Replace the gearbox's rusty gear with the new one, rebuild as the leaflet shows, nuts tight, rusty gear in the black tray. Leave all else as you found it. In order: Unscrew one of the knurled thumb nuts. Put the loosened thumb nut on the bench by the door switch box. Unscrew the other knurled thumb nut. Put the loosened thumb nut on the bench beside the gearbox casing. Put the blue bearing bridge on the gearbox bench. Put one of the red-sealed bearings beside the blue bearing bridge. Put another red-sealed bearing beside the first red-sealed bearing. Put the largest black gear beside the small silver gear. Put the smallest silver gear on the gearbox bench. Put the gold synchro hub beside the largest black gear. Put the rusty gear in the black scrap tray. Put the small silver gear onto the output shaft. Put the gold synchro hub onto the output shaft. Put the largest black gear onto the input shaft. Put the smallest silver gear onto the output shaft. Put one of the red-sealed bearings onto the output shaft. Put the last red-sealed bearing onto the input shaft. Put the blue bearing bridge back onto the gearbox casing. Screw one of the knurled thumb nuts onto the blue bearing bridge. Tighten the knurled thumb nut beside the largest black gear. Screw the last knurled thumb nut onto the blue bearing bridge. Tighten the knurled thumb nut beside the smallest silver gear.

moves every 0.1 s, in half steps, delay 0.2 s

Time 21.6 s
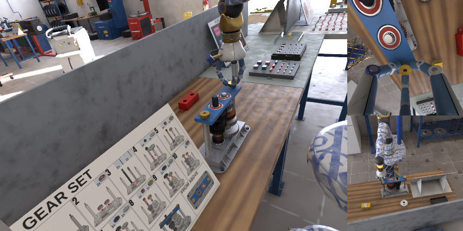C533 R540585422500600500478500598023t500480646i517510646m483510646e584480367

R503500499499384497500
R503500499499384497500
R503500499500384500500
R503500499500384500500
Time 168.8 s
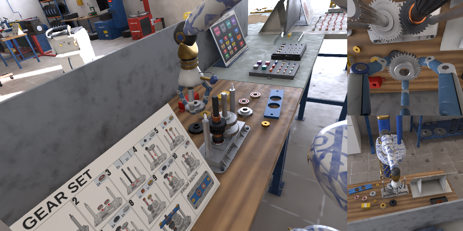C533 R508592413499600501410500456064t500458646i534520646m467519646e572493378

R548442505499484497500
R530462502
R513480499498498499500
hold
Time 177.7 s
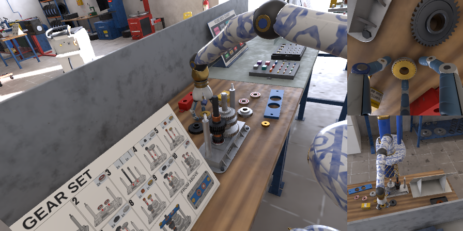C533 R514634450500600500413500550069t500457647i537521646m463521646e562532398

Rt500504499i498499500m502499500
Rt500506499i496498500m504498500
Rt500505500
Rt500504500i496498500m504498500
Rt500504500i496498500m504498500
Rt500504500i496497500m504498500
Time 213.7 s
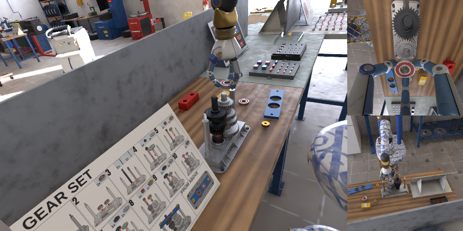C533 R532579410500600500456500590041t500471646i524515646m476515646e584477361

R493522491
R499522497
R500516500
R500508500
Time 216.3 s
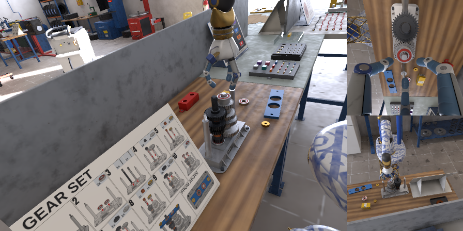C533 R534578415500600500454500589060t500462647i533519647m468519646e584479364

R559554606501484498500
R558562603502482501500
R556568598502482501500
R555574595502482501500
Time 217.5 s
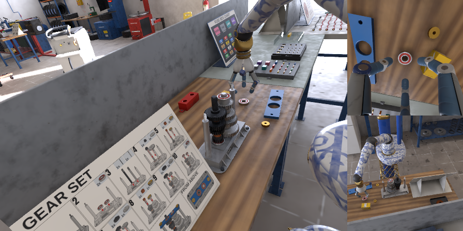C533 R562619468500600499433501574062t500461647i534520647m467520646e586513404

hold
hold
hold
R500512500
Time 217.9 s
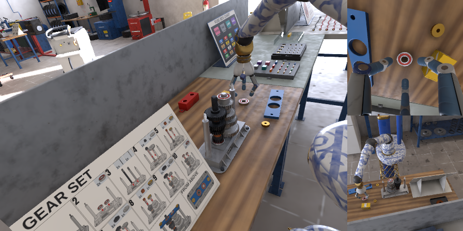C533 R562621468500600500432500574062t500461647i534520647m467520646e586514404

R498526499
R498542499
R498550499
R500546500
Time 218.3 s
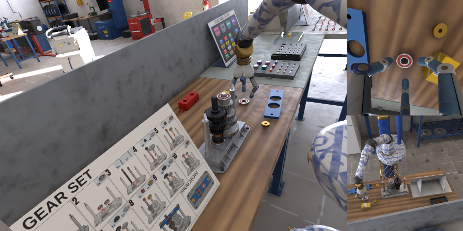C533 R562626468500600500432500574062t500461647i534520647m467520646e585517406

R500534500
R500516500
hold
hold
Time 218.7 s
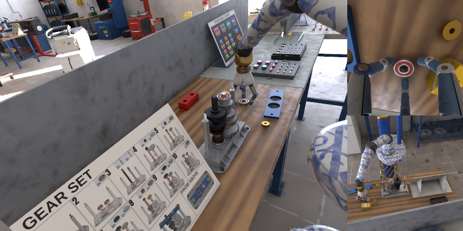C533 R562634468500600500432500574062t500461647i534519647m467520646e585521408

R500500500
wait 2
Rt500505500i495497500m504498500
hold
Rt500505500i495497500m504498500
Rt500505500i495497500m504498500
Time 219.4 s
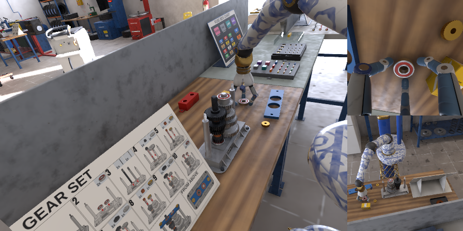C533 R562634468500600500432500574055t500465647i530518647m469518646e585521408

Rt500505500i495497500m503498500
Rt500502500i495497500m503498500
Rt500499500i495497500m503498501
Ri499500500m503498501
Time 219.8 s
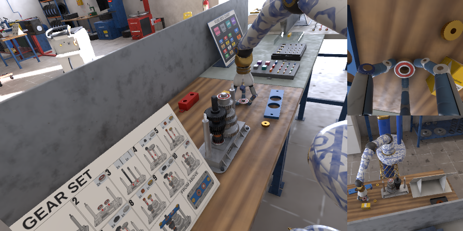C533 R562634468500600500432500574045t500469647i525515647m473516646e585521408

Rt500504499i495497498m503498499
Rt500510497i489494495m509494496
Rt500515495i483490492m515491493
Rm516491493
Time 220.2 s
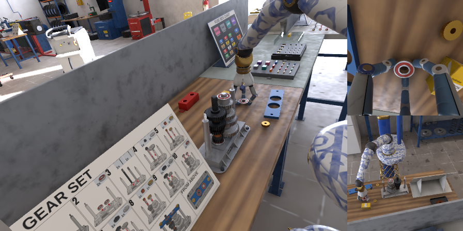C533 R562634468500600500432500574042t500470646i523514647m474515647e585521408

hold
hold
R500482500
R499460497
R495428491500498500500
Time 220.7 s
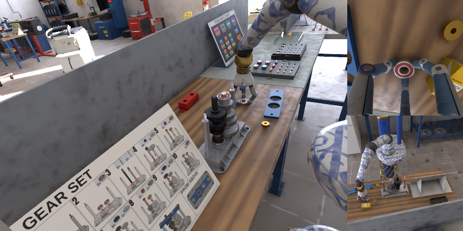C533 R562634468500600500432500574041t500470646i522513646m475515646e585521407

R489402480
R476388464500496500500
R467386445498492499500
R458392430498488499500
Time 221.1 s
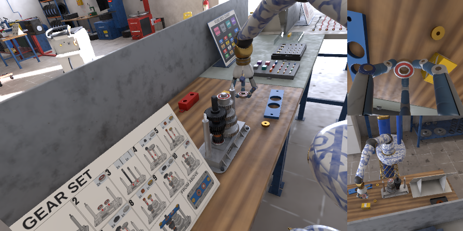C533 R560617465500600501432499573041t500470646i522513646m475515646e585507400

R452402423498488499500
R447408414498486499500
R443418408498484499500
R441424403498482499500
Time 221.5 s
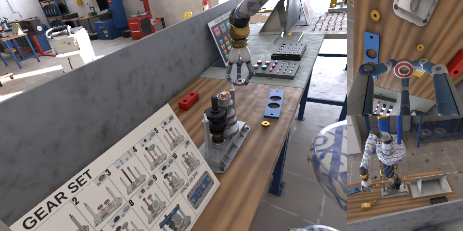C533 R550593448500600501425499566041t500470646i522513646m475515646e585491385

R438430400498484499500
R437438397496488498500
R436446394498490499500
R439458398498492499500
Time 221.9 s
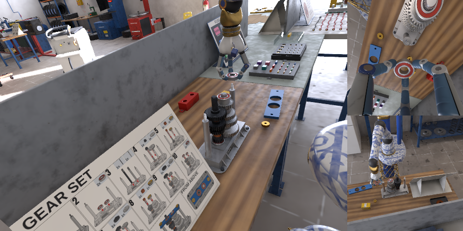C533 R538579427500600501418499557041t500470646i522513646m475515646e585481371

R444470407498494499500
R457490432
R474506459
R488508482
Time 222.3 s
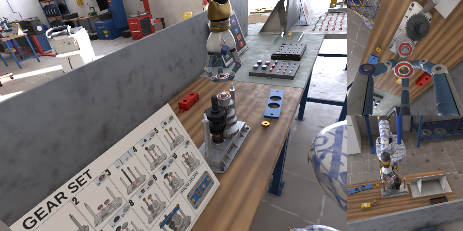C533 R528572409500600501415500553041t500470646i522513646m475515646e585477361

hold
hold
hold
hold
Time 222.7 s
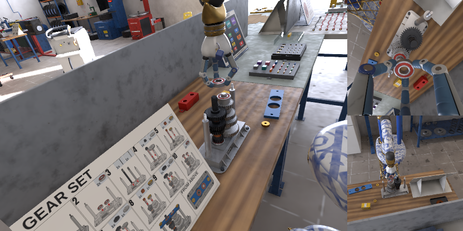C533 R525574406500600500416500554041t500470646i522513646m475515646e584477361

hold
Rt500514495i484492493
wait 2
R494496484
R486494468
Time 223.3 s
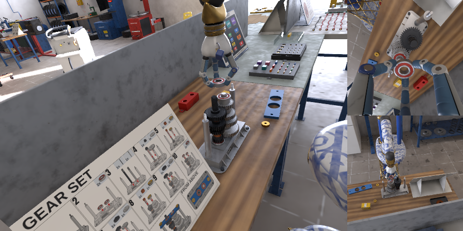C533 R525574406500600500416500553041t500471646i522514646m475515646e584477361

R474494448
R468500436
R477512451499498502500
R489524476
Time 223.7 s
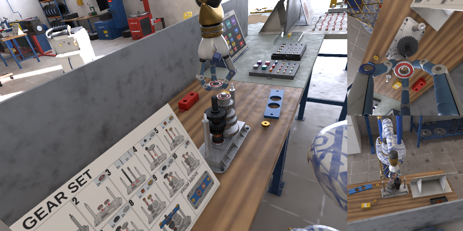C533 R521573396500600500416500554041t500471646i522514646m475515646e583476357

R497526492
R499520497
R500510500
hold
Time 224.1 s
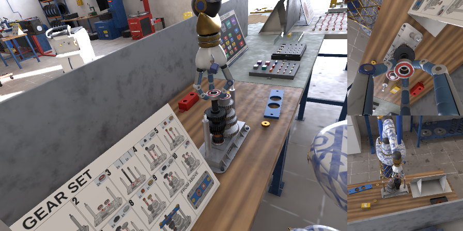C533 R519578393500600500415500553041t500471646i522514646m475515646e582477357

R500500500
hold
R500500500
R500512500
R500526500
R500540500
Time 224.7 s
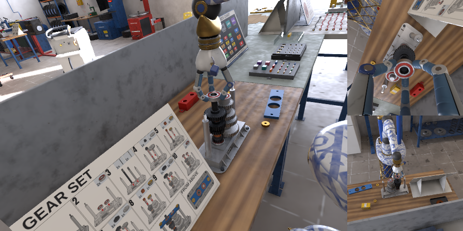C533 R519579393500600500415500553041t500471646i522514646m475515646e581478358

R500544500i485491493m515492494
R500536500
R500524500
hold
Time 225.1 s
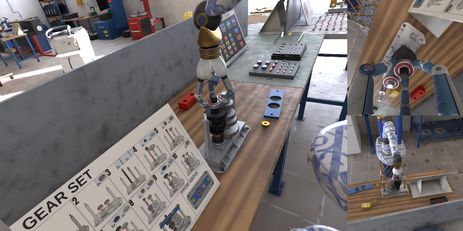C533 R519587393500600500415500553041t500471646i522514646m475515646e578480360

R500502500
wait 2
Rt500510497i488493495m512494496
Rt500503499i496498499m504498499
R500500500t500499500i501500500m499500500
R500496500t500499500i501501500m499501500
R500484500t500498500i501501500m499501500
